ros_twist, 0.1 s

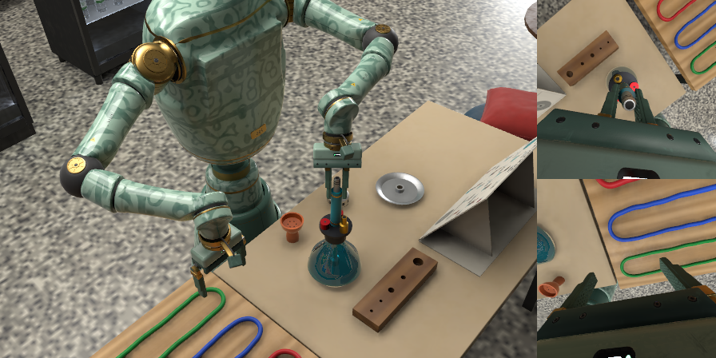R 415 -390 213, 0 0 -100, 0 -100 0, 110. L 491 -74 293, 22 -26 -94, -77 -64 0, 26. Base. Camera 1087 -844 1213, -55 51 -67, 72 70 -6

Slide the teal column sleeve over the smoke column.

right_twist: {linear: {x: 0.000, y: 0.000, z: 0.000}, angular: {x: 0.00, y: 0.00, z: 0.00}}
right_gripper: {position: 0.110}
left_twist: {linear: {x: -0.001, y: 0.000, z: -0.005}, angular: {x: 0.00, y: 0.00, z: 0.00}}
left_gripper: {position: 0.000}
cmd_vel: {linear: {x: 0.000, y: 0.000}, angular: {z: 0.00}}
